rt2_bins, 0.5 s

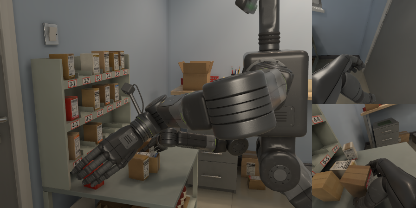R 513 -246 762, 78 -17 -60, -21 -98 0, 73, tips 15 2 124, 21 90 125, 4 91 125, -13 91 122, -28 93 108. L 444 418 961, 77 0 -64, 0 -100 0, 75, tips 15 -2 125, 21 -92 126, 4 -92 125, -13 -92 122, -28 -94 108. Base. Camera 103 998 1237, 27 -94 -19, -96 -28 -1

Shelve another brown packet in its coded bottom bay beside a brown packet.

0 128 128 127 128 128 128 93 128 134 128 128 124 128 128 124 128 128 125 128 128 122 128 128 128 128 128 128 128 55 128 128 128 128 128 128 128 128 128 128 128 128 128 128 128 128 128 128
